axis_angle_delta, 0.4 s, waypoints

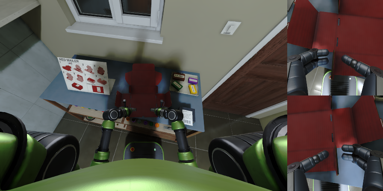R 429 -118 51, 56 0 -83, 0 -100 0, 28, tips 0 -23 129, 12 23 130, -12 22 130. L 427 130 52, 55 0 -83, 0 -100 1, 28, tips 0 23 130, 12 -22 130, -12 -22 130. Base. Camera 98 1 833, 50 0 -86, 1 -100 0

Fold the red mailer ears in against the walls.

right position: 0.0 0.0 0.0; gripper: 1.8; thumb: 0.0 0.5 0.0; index: 0.0 -0.4 0.0; middle: 0.0 -0.5 0.0
left position: 0.0 0.0 0.0; gripper: 1.7; thumb: 0.0 -0.5 0.0; index: 0.0 0.5 0.0; middle: 0.0 0.5 0.0
base: 0.0 0.0 0.0
